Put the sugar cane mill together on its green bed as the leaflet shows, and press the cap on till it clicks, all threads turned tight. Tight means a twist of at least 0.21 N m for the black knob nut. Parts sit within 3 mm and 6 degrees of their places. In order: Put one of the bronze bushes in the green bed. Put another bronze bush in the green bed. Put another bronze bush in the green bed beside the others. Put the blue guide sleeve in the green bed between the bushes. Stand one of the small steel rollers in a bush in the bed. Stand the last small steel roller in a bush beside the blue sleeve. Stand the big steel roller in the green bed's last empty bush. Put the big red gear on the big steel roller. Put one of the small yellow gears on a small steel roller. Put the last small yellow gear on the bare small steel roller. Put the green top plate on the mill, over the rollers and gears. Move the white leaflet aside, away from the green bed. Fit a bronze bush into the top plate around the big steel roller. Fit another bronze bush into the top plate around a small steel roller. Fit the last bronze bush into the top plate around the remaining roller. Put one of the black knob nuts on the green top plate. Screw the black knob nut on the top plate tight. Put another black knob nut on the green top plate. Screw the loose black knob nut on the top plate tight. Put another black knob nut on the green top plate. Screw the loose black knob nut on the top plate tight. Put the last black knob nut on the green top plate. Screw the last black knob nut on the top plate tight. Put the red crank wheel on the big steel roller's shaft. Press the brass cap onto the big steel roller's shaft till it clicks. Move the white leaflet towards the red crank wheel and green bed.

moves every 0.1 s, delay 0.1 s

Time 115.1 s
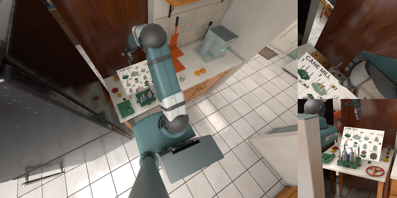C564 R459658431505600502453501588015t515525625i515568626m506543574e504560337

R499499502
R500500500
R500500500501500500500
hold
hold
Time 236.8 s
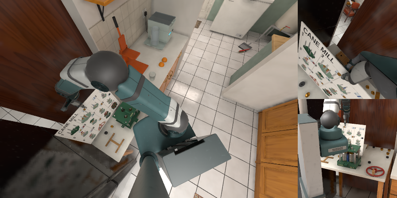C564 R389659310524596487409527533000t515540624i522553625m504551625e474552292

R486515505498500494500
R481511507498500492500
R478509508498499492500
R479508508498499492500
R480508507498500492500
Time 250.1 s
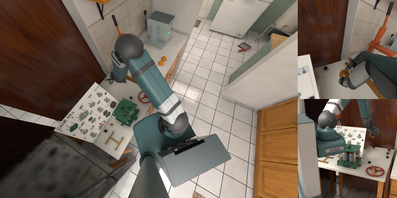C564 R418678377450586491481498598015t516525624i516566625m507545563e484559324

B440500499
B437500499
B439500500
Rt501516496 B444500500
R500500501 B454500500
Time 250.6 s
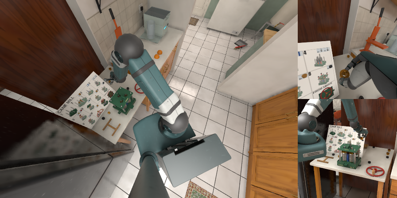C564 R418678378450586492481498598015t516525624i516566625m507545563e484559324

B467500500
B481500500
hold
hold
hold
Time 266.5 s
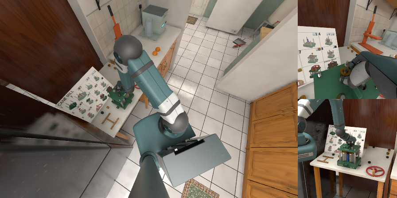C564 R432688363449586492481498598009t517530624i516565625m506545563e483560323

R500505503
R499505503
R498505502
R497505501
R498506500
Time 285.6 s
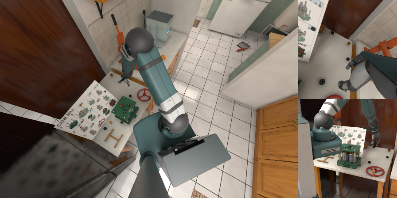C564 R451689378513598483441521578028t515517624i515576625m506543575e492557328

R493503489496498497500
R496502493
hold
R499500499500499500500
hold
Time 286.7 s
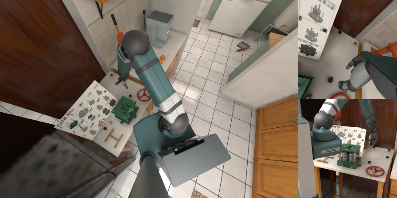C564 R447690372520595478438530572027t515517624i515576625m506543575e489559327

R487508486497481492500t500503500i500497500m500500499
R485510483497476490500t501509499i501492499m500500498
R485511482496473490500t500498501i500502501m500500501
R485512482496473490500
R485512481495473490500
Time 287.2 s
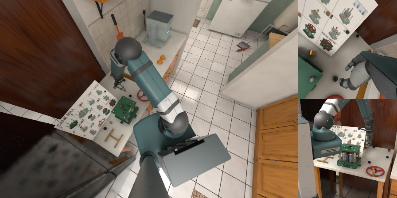C564 R442695365542590485422544544018t516523624i516570625m507543573e483563326

R485512481495473491500
R485512480495473491500
R486513479494473491500
R487513479494473492500
R488512479494474492500
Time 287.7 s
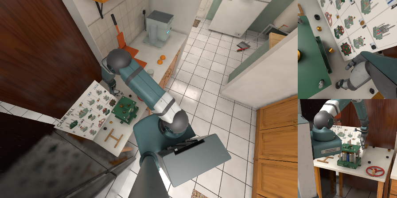C564 R435701355560580501420560499023t515520624i516573626m507543574e473573324

R488512478493473492500
R489511478493473493500
R490509478493473493500
R491508479492473494500
R492507479492473495500
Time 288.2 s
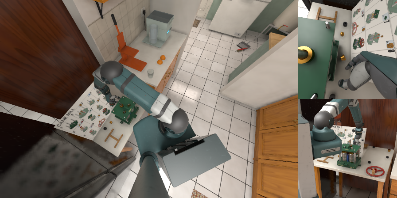C564 R429706345564574522439566456023t515520624i516573626m507543574e463582319

R493506479492473495500
R493505480491473495500
R494506480491473495500
R494507482491475496500
R494511484492478497500
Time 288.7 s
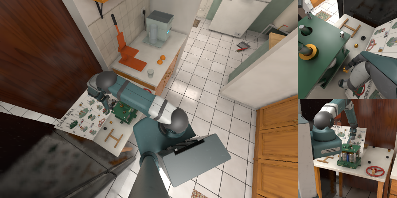C564 R425709335554574540475560424023t515520624i516573626m507543574e457590312

R496515489495486498500
R499518495497493499500
R500514499
R501508500
R500503500
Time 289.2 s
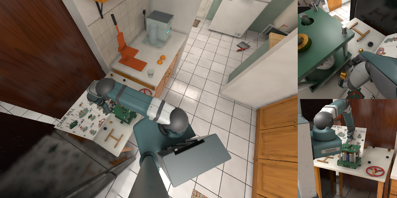C564 R423717331549575545491555417023t515520624i516573626m507543574e454598309

hold
hold
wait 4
R500504501
R501507500500499500500
R501510500
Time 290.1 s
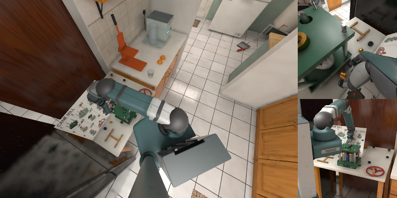C564 R423718331548575545491555417023t515520624i516573626m507543574e453600309

R501512499499499500500
R501512500
R501511500500499500500
R501510500
R500508500
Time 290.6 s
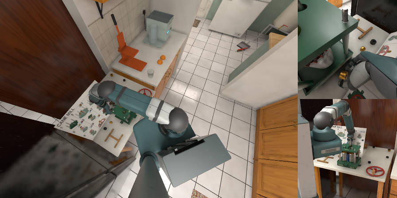C564 R424723331548575545492555417023t515520624i516573626m507543574e453604309

R500506500
R500503500
R500501500
hold
hold
hold
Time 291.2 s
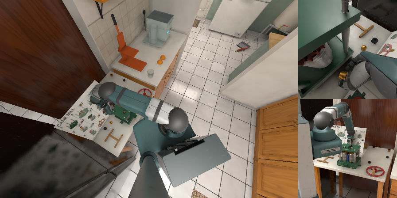C564 R424726331548575545492555417023t515520624i516573626m507543574e453606309

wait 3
R500501500t500506500i500494500
hold
R500501500i500494500
Rt500504500i500494500
Rt499500500i500498500
Rt500504499i500495498m500500499
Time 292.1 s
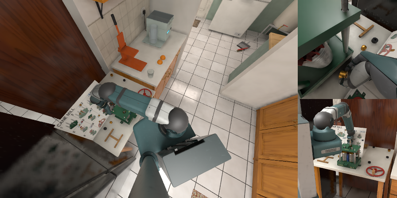C564 R423726331548575545492555417015t515525625i516567626m507543574e453607309

R500500501t500507498i500493497m500500497
hold
R500500500t501508498i501493498m500500497
Ri501493499m500500497
Rm500500497
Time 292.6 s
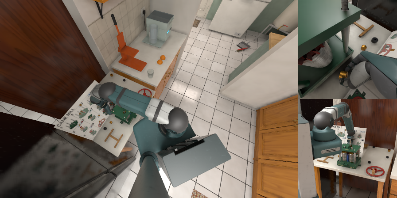C564 R423726331548575545492555417013t515526624i515565625m507544570e453607309

Rm500500497
R500500501t500508498i501492498m500500497
R502500503500500500500m500500497
R503500507500501500500
R505500512500502501500m500500497
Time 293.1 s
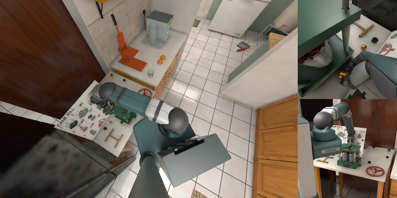C564 R424726332548576545492555417013t515526624i515565625m507544566e453607310

R507500515500502501500
R509500518499502501500
R509500520499502501500m500501499
R510500521499502501500
R510500521499502501500
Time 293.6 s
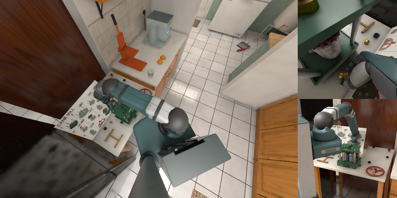C564 R428726340548577542488554416013t515526624i515565625m507544563e455607315

R510500520
R510500520498501501500
R510500520498500500500
R510500520497499500500
R510500520496497499500
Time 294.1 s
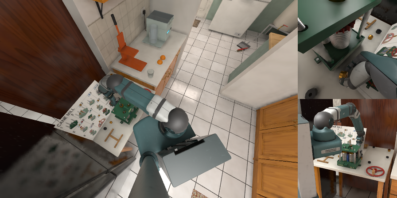C564 R434726352548579539486550415014t515526624i515565625m507545563e460608324

R509500520494496498500
R508500521493495498500
R508500521492494498500
R507499520491493498500
R505500517491493498500
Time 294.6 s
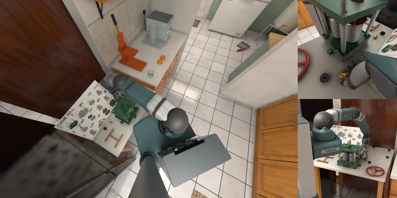C564 R438726362547581534495541409014t515526624i515565625m507545563e464615329

R503500514492494498500
R502500510493495498500
R501500507495496499500
R501500504497497500500
R500500501
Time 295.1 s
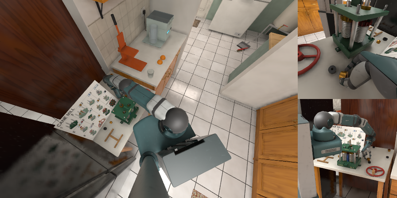C564 R440726369546584528505529404013t515526624i515565625m507545563e468628331

hold
hold
hold
hold
hold
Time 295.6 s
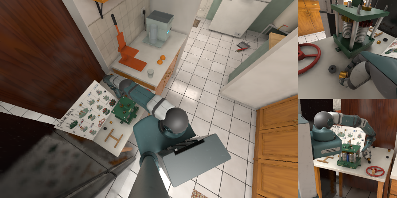C564 R440726369546584528506529404014t515526624i515565625m507545563e468629331

hold
Rt500504499i500496499
Rt500501500i500499500
Rt500498500i500502500
Rt500496500i500504500
Rt500493500i500509500m500500502
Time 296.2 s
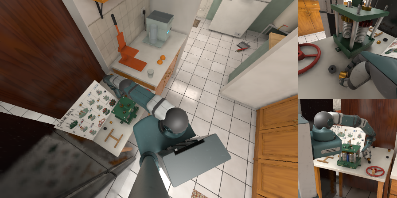C564 R440726368546584528506529404016t515524624i515566625m507545563e468629331

Rt500493500m500500506
Rt500496500m500498507
Rt500499500m499499507
Rm499500505
Rm500500504
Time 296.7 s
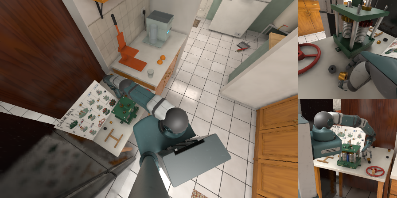C564 R440726368546584528506529404026t515518624i515575625m507543570e468629331

R500501500m500500502
R499502501
R498503502m500500501
R497504502
R498504501
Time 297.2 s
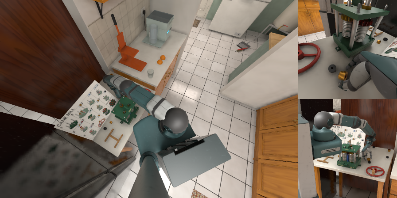C564 R439727369546584528506528404026t515518624i515575625m506543574e469634331

R498503500
R498503500
R499503500500500500500
hold
hold
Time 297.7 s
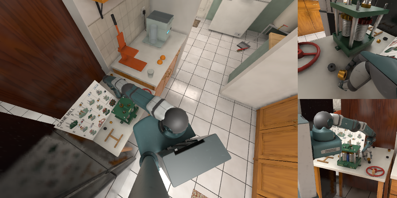C564 R439728369546584528506528404025t515518624i515575625m506543574e470638330

hold
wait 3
Rt501505500i500496500
hold
Ri500496500
Rt500504500i500496500
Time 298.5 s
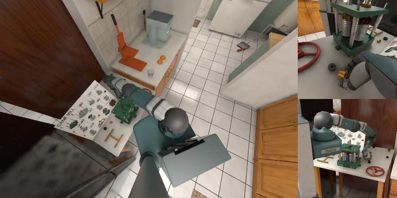C564 R439728369546584527506528404020t515522624i516571625m506543574e470638330

Rt500498500
Ri499496500
R499501500i499496500
hold
Ri500496500
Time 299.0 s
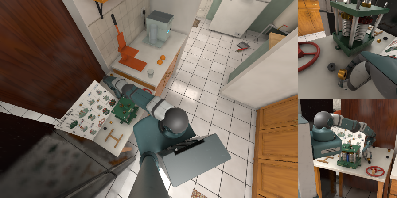C564 R439728369546584528506528404019t515520624i515566625m506543574e470639330

Ri500496500
Ri500498500
Rt500506500i500497499m500500499
Rt500511499i501493498m500500497
Rt501514498i502489497
Rt500510498i501492498m500500497
Rt500507498i501494498m500500497
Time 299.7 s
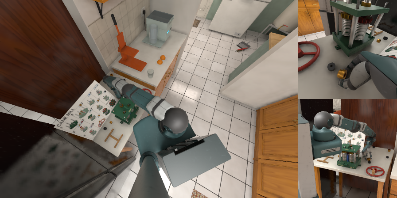C564 R438728369546584528506528404016t515522625i515563625m506543572e470639330

Rm500500497
Rm500500497
R500496500t501507499m500500497
R500490500
R499483500502501501500m500500497
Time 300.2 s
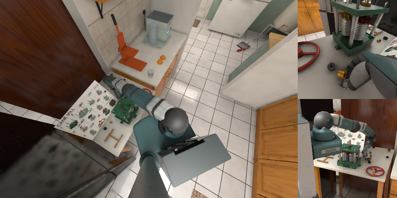C564 R439728369546584528506528404017t515522624i515564625m507543568e470638330

R499477498505503503500i501493498m500500497
R500473496508504505500t501508499
R501473494511506507500t501510499i501491498m500501498
R501475494512508509500t501512498i502489497
R501476494513509509500t501513497i502488496m500501499
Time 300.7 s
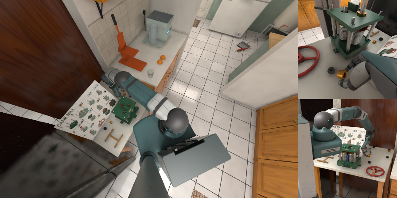C564 R438716367541584536496541409016t515523624i515564625m507544564e466602331

R501477494512509510500t501514496i502485495m500501499
R501478493512509510500t501515496i502484495
R501478493512509511500i502485495
R501477493511509512500
R501475493511509512500
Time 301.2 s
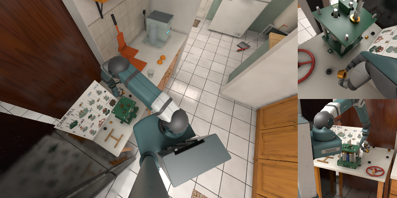C564 R437704364533581548473557423016t515523624i515563625m507545563e471577325

R500472493510509512500
R500470492509509512500
R500467492509509513500
R500463491508509514500
R500459491508509514500
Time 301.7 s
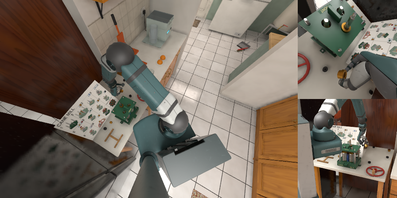C564 R437691361524578557450561438016t515523624i515563625m507545563e478561318

R500459491507509514500
R499460491506509514500
R500463492505508513500
R500468494504506511500
R500477496503504508500
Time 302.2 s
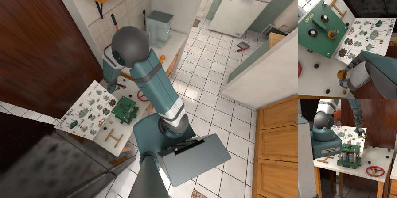C564 R436670357515576564427552455016t515523624i515563625m507545563e490544306

R500488498
hold
R500500501500500500500
hold
hold
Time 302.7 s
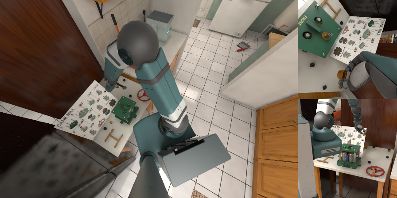C564 R436664356512575566422548459016t515523624i515563625m507545563e495540303

B498500500
B489500500
B474500500
B459500500
R502497495501500501500 B448500500
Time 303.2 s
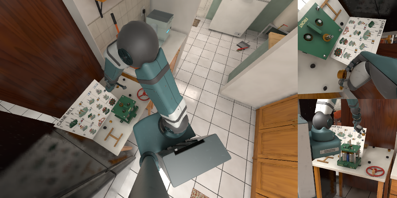C564 R436664355512575565422548459016t515523624i515563625m507545563e496540299

B442500500
B442500500
B449500500
B460500500
B476500499
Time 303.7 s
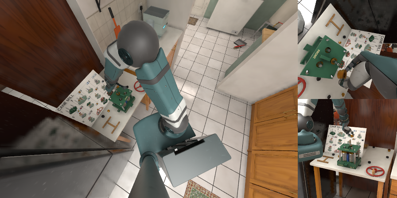C564 R436663356511574566422548460016t516523624i515563625m507545563e495540302

hold
hold
hold
hold
hold
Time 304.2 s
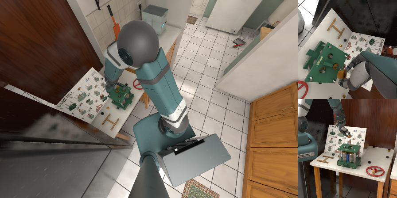C564 R436664356511575566422548459016t515523624i515563625m507545563e495540302

hold
hold
R500507496501502503500
R500514491502503507500
R500519488503505511500
